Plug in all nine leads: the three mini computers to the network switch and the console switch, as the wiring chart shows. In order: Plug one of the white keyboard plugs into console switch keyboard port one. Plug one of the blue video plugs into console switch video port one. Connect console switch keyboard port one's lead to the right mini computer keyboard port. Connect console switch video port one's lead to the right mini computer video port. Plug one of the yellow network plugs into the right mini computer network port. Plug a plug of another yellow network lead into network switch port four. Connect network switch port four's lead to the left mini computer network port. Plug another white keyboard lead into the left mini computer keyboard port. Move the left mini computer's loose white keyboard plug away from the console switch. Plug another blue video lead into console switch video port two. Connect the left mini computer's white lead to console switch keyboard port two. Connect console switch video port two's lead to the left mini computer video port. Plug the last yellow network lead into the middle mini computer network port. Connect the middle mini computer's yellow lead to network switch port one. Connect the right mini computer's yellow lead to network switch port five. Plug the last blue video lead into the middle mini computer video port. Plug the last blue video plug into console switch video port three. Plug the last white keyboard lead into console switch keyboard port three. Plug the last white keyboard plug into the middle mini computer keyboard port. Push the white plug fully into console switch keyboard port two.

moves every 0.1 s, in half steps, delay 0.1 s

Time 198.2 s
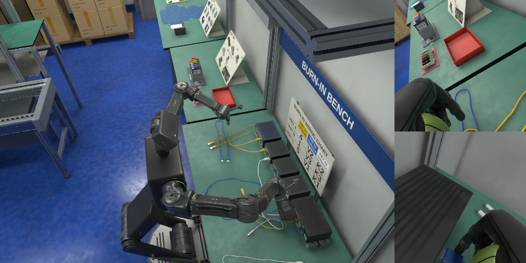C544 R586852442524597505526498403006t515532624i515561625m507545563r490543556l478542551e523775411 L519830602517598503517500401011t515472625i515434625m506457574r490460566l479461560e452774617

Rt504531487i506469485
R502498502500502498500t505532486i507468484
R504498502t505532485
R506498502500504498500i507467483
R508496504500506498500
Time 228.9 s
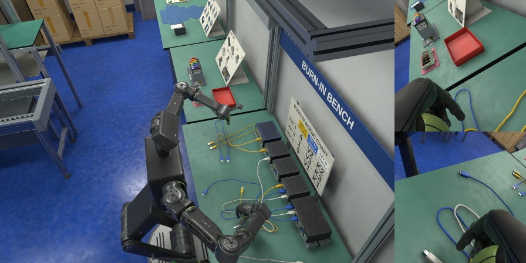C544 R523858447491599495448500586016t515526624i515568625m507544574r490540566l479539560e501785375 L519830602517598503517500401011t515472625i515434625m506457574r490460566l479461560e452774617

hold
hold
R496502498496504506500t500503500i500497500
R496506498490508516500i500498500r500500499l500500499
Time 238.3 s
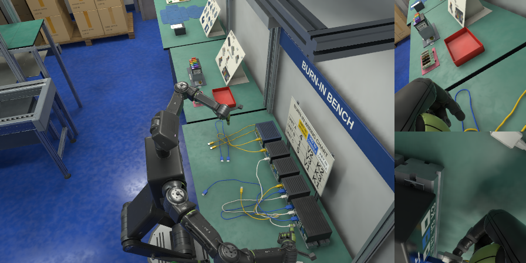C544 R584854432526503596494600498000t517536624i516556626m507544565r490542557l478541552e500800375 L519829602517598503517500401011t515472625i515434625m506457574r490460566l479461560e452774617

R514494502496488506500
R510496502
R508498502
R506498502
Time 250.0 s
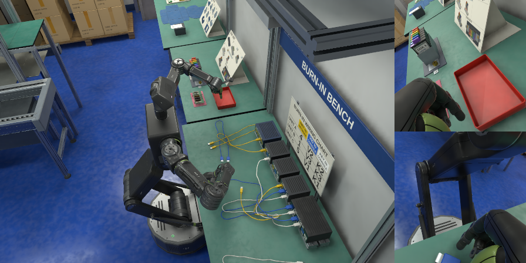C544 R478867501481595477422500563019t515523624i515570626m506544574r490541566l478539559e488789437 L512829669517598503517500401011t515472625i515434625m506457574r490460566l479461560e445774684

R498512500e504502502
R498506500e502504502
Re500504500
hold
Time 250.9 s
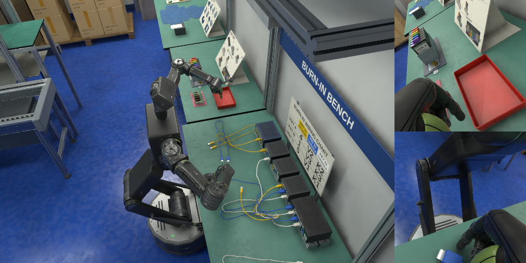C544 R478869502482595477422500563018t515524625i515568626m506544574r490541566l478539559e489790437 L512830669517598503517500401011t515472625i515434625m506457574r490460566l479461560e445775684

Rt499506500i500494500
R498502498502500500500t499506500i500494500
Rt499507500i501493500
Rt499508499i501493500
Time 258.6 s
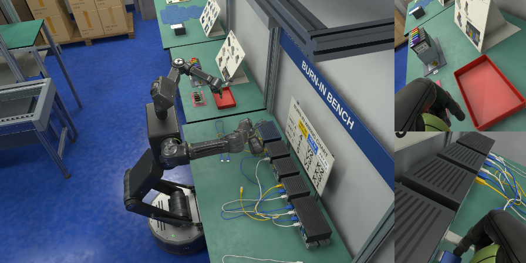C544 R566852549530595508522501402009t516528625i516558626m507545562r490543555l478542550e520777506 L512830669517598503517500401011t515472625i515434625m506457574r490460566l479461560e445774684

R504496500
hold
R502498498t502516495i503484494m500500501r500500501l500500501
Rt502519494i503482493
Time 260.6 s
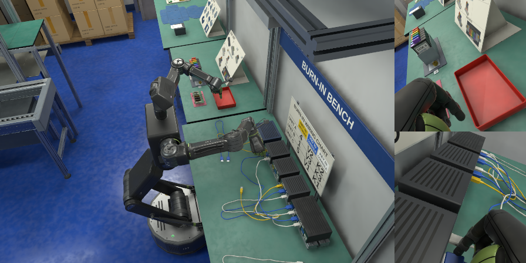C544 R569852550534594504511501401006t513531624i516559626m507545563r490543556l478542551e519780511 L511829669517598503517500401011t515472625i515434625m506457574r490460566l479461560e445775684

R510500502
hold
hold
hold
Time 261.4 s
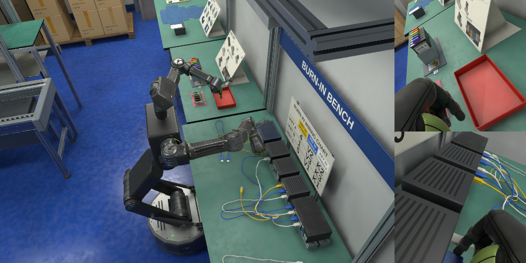C544 R569852551532594505515500401008t514529625i516559626m507545563r490543556l478542551e519780511 L511830670517598503517500401011t515472625i515434625m506457574r490460566l479461560e445775684

R500498494500494502500t500496500i499505500
R496496494500496502500t501493500i499510499m500498503r500498503l500498504
R494488496t502494499i500508499m500499504r500499503l500499503
R490480496502502500500t501497499i499508499m500499507r500498506l501498506
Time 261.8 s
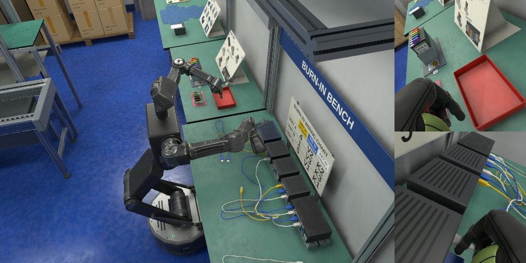C544 R570852550531595507520500402014t514525625i515563625m507544565r490542558l478541553e520779509 L512830670517599503517500401011t515472625i515434625m506457574r490460566l479461560e445774684

R482466496502514500500t501498500i499507500r500499503l500500503
R474456496500528498500t500502500i499502500l500500503
R464458498498548498500t500503501i500499501m500500502r500500502l500500502
R454468500500564500500i500498500m500500502
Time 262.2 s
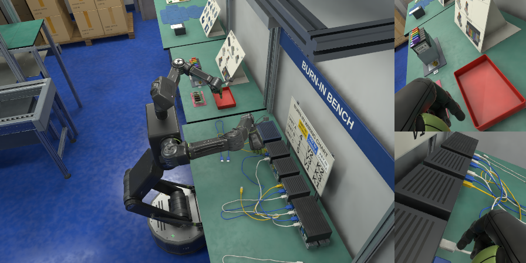C544 R565845549532595502505501400019t515523624i514571625m507543570r490541562l478540557e519776509 L512830669517598503517500401011t515472625i515434625m506457574r490460566l479461560e445775684

R446484502500572500500r500500502e494508544
R444500504500574498500t500501500i500498500m499500502r500500502l501500501e492506546
R442506508498574498500m499500502r500500502e492514542
R440508508498572500500m500500502e496524530
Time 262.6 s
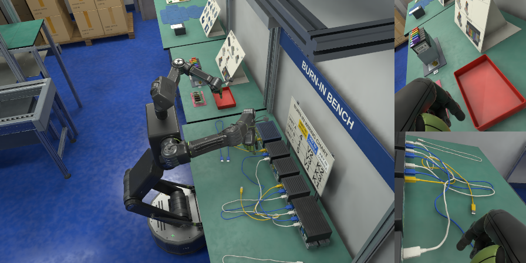C544 R554842550530594485452501412016t515525625i515569625m506543572r490541564l479540559e518776517 L512830670517598503517500401011t515472625i515434625m506457574r490460566l479461560e445774684

R442508510500572500500r500499501
R444508512500574500500l500499501
R444508518500574500500
R446508524500572500500
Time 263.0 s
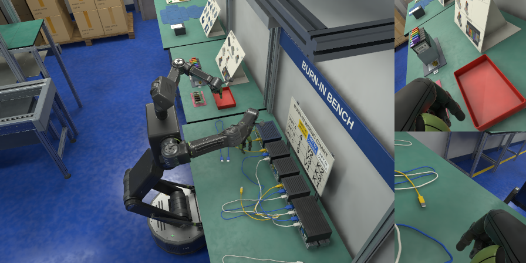C544 R541844553517594471413500450015t515525625i515569626m507543574r490540566l479539560e518781520 L511830669517598503517500401011t515472625i515434625m506457574r490460566l479461560e445774684

R440508536500572500500
R432508550500574500500
R432508564498574500500
R436508570498574500500e502508494
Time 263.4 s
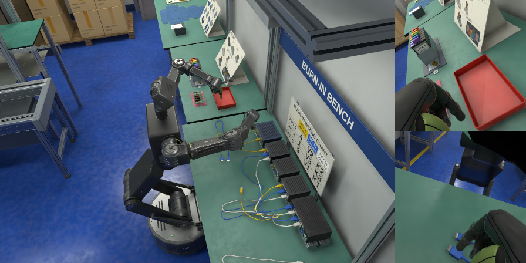C544 R527846562499594466400500503015t515525625i515568626m507543574r490540566l479539560e518786519 L512830669517598503517500401011t515472625i515434625m506457574r490460566l479461560e445774684

R436510574500574498500e504510486
R438508572500574498500e506514474
R436508570502574500500e506508466
R438510568502574500500
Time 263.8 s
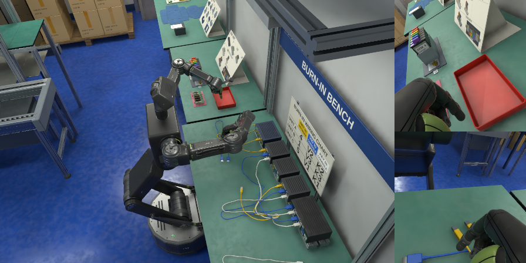C544 R511849581479593471420501561015t515525625i515568626m507543574r490540566l479539560e519788514 L511830670517599503517500401011t515472625i515434625m506457574r490460566l479461560e445775684

R452526552502570500500
R468544532502564500500
R484542514502550498500
R496532500502532498500
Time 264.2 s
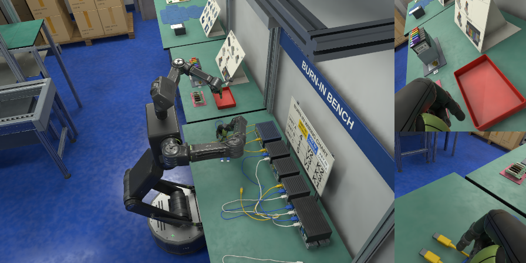C544 R503855590468593482453501588015t515525625i515568626m507543574r490540566l479539560e520789509 L511830670517598503517500401011t515472625i515434625m506457574r490460566l479461560e445774684

R500518496
hold
hold
hold
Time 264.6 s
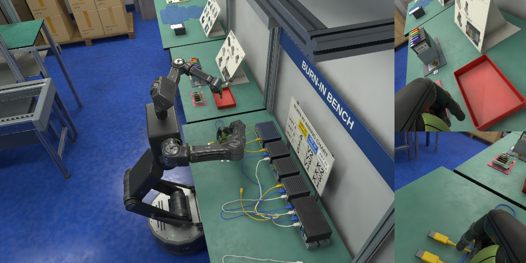C544 R503858590467593486461500592015t515525625i515568626m507543574r490540566l479539560e520790505 L512830670517598503517500401011t515472625i515434625m506457574r490460566l479461560e445774684

R490504494502502498500t500501500i500499500
R482510492
R468518488502502496500
R458524486502502496500
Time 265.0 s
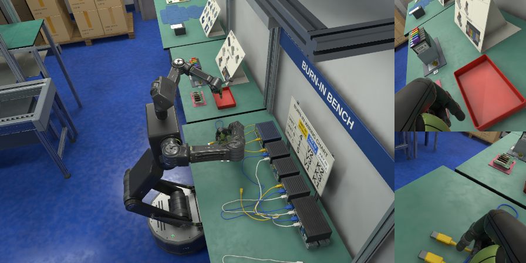C544 R500861589468594487462500593014t515526625i515568626m507543574r490540566l479539560e520790503 L512830669517598503517500401011t515472625i515434625m506457574r490460566l479461560e445774684

R468524488
R482524492500500498500
R492520496
R496518498
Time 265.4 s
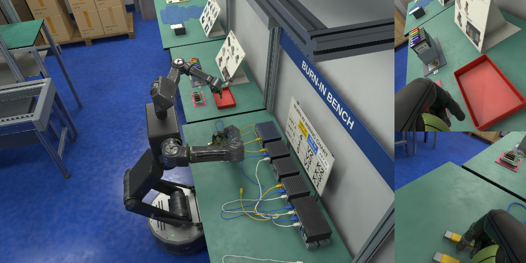C544 R495866587469594487463500593014t515526625i515568626m507543574r490540566l479539560e520791503 L511830669517598503517500401011t515472625i515434625m506457574r490460566l479461560e445774684

R498512498
R498506498
hold
hold
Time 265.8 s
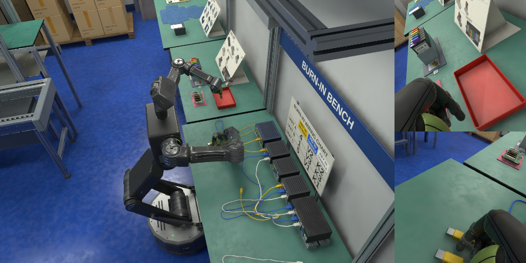C544 R495868588469594487463500593014t515526625i515568626m507543574r490540566l479539560e520793503 L511830669517598503517500401011t515472625i515434625m506457574r490460566l479461560e445774684

Rt500506500i501494500
R500498498502502498500i500494500
hold
Rt499506500i500494500
Rt500506500i501494500
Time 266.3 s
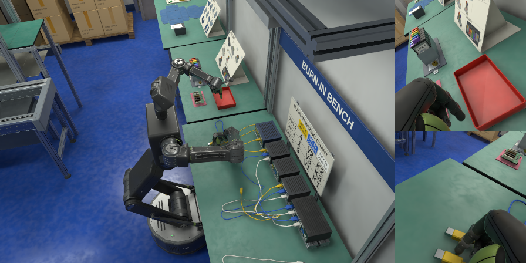C544 R495868588470595488464500593007t516531625i515562626m507543574r490540566l479539560e520792503 L512830669517598503517500401011t515472625i515434625m506457574r490460566l479461560e445774684

R498500498i501494500
Rt500504499i501497499
Rt500509497i501492497m500500499r500500499l500501499
Rt501514495i502488495m500500497r500500497l501500497
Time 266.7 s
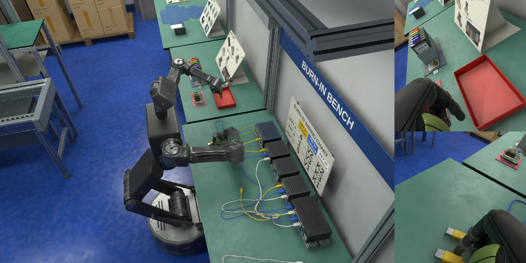C544 R495868588470595488464500593003t516533625i516559626m507543574r490540566l479539560e520792503 L512830669517598503517500401011t515472625i515434625m506457574r490460566l479461560e445774684

Rt501517494i502485495
Rm500500497r500500497l501500497
Rm500500497r500500497l501500497
Rm500500497r500500497
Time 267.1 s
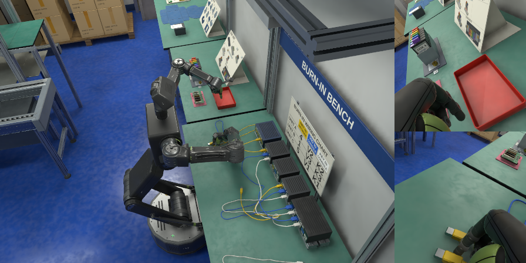C544 R495868587470595488464500593001t516534625i516558626m507543571r490540562l479539556e520792503 L512830669517598503517500401011t515472625i515434625m506457574r490460566l479461560e445774684

Ri503485494m500500497r500500497l500500498
R498498498t501518494i503483493m500500497r500500497l500500498
R498490498t502523491i504478490m500500497l500500498
R498480498500498500500t501517494i502484494m500500497r500501498l500501498
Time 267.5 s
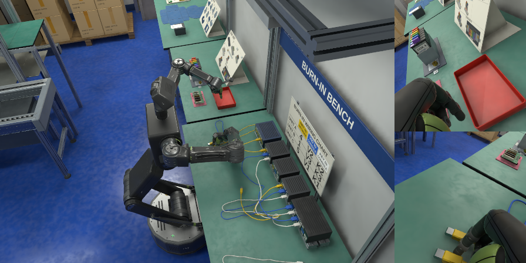C544 R495868588470595488464500593001t516534625i516558626m507544567r491540559l479539554e520792503 L511830669517598503517500401011t515472625i515434625m506457574r490460566l479461560e445774684

R498460500500486500500t500512496i501490496m500500497
R500442498500472500500m500501498
R504432494500452500500t501512496m500501498r499501499l500501499
R510434488500436500500t502512496i502487496
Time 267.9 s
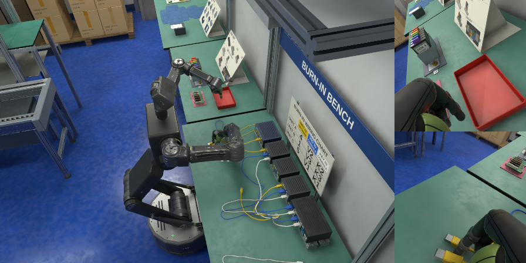C544 R495860587472595485454500589002t515534624i516558626m507544564r491540557l479540552e520789504 L511830669517598503517500401011t515472625i515434625m506457574r490460566l479461560e445774684

R528454470500428502500t502514496i503485495r499501499l500501499
R544476452500426502500t502517495i503483494r500502499l500501499
R552490442500426502500t502519493i503481492
R556494438498426500500t502521492i503479491
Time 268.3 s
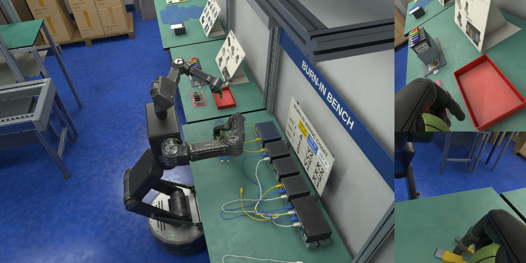C544 R502851581482595474416500555002t515535625i516558626m507545563r490542556l478541551e520788512 L511830670517598503517500401011t515472625i515434625m506457574r490460566l479461560e445774684

R558496434498426500500t503523491i505477490
R560496434498424500500i504477490
R558496434498424500500
R558498434498426500500
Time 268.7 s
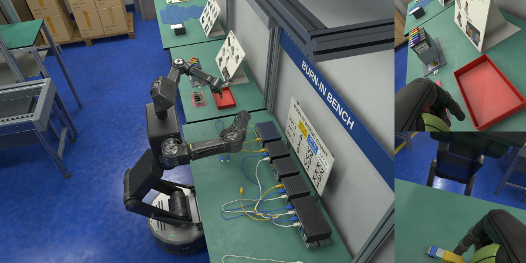C544 R517850566501595468400499495001t516535624i517558626m507545563r490543556l478542551e518787518 L512830669517598503517500401011t515472625i515434625m506457574r490460566l479461560e445774684

R560498432498426500500e498472502
R560496432498426500500e500462494
R558496432498426498500e502464478
R560496430500426498500e504466462
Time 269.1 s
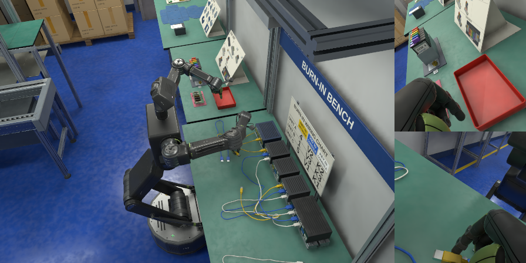C544 R529850554515595472414498450001t516535624i519558626m507545563r490543556l478542551e519782517 L511830669517599503517500401011t515472625i515434625m506457574r490460566l479461560e445775684

R560498428500424500500
R560494430498426500500
R560496432498426500500
R560498434500428500500t505523491
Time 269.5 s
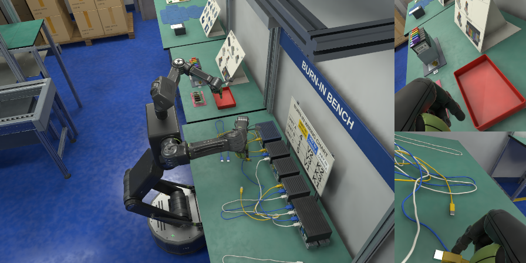C544 R544849538529595486460499408001t515535624i519558626m507545563r490543556l478542551e519774503 L511830669517598503517500401011t515472625i515434625m506457574r490460566l479461560e445774684

R560498432500426500500
R560500436500430500500
R554510460500454500500
R546518482500478500500
